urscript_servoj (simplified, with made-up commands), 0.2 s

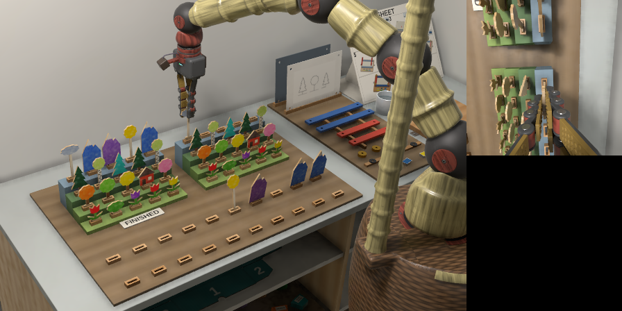R joints -36 42 16 59 0 63 107, 639 452 184, 0 0 -100, 94 33 0, 3. Torso joints 258. Base. Camera -1031 849 1155, 80 -26 -55, -28 -96 4
servoj([-0.6366, 0.7404, 0.2739, 1.0243, 0.0030, 1.0994, 1.8707])
rq_move(249)
set_torso([0.258])
set_base([0.000, 0.000, 0.0000])

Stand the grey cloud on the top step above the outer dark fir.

servoj([-0.6356, 0.7428, 0.2773, 1.0261, 0.0031, 1.0920, 1.8741])
rq_move(255)
